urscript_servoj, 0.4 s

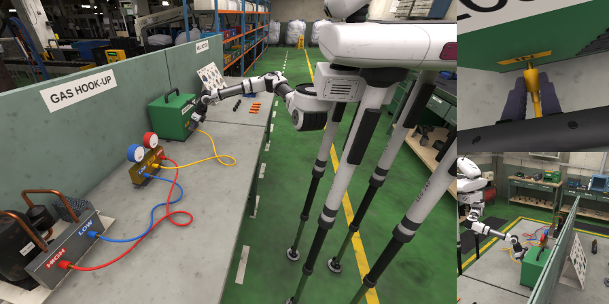R joints 70 97 -105 87 -91 48 -160, 850 -265 68, 48 0 -88, 0 -100 -1, 18. Torso joints 682. Base. Camera 349 778 637, 21 -81 -55, -97 -25 -2
servoj([1.2173, 1.6924, -1.8280, 1.5170, -1.5952, 0.8428, -2.7919])
rq_move(214)
set_torso([0.682])
set_base([0.000, 0.000, 0.0000])

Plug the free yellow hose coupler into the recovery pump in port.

servoj([1.2029, 1.6870, -1.8269, 1.4948, -1.5923, 0.8423, -2.8023])
rq_move(255)
